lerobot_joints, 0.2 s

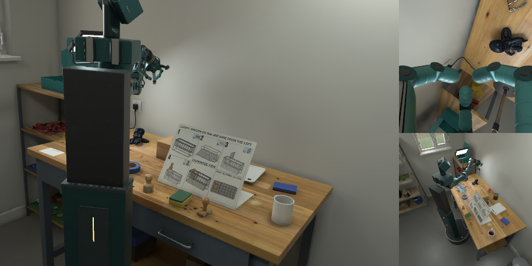R joints -4 74 58 -29 -73 -134, 798 -6 401, 51 2 -86, -65 66 -37, 22, tips 0 -19 137, 17 10 136, -17 10 136. Torso joints 749. Base. Camera -1247 -419 704, 96 5 -28, 8 -99 7
{"j1.pos": -3.7, "j2.pos": 74.3, "j3.pos": 57.9, "j4.pos": -28.9, "j5.pos": -73.1, "j6.pos": -134.0, "grip.pos": 15, "thumb_x.pos": 0.0, "thumb_y.pos": -19.3, "thumb_z.pos": 136.5, "index_x.pos": 16.7, "index_y.pos": 9.6, "index_z.pos": 136.3, "middle_x.pos": -16.6, "middle_y.pos": 9.6, "middle_z.pos": 136.4, "t1.pos": 749.3, "forward.pos": 0.0, "left.pos": 0.0, "turn_left.pos": 0.0}

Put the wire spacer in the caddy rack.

{"j1.pos": -3.7, "j2.pos": 74.9, "j3.pos": 57.3, "j4.pos": -28.9, "j5.pos": -73.1, "j6.pos": -134.1, "grip.pos": 15, "thumb_x.pos": 0.0, "thumb_y.pos": -19.3, "thumb_z.pos": 136.6, "index_x.pos": 16.6, "index_y.pos": 9.4, "index_z.pos": 137.0, "middle_x.pos": -16.6, "middle_y.pos": 9.4, "middle_z.pos": 137.1, "t1.pos": 726.2, "forward.pos": 0.1, "left.pos": 0.0, "turn_left.pos": 0.0}
